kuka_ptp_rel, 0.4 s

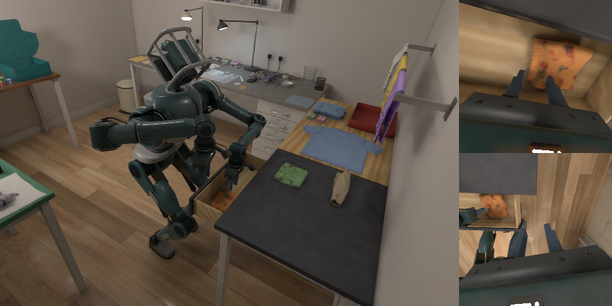R joints 143 59 -126 108 -63 94 26, 400 -304 977, 1 0 -100, 25 -97 0, 36. L joints 68 18 -87 105 69 -89 86, 368 -6 704, 0 -5 -100, -1 -100 5, 44. Torso joints 247. Base. Camera 813 -915 1592, -38 73 -57, 86 50 6

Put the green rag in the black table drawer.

L: PTP_REL {A1 4.91, A2 3.47, A3 5.69, A4 4.94, A5 6.91, A6 -5.82, A7 0.17}
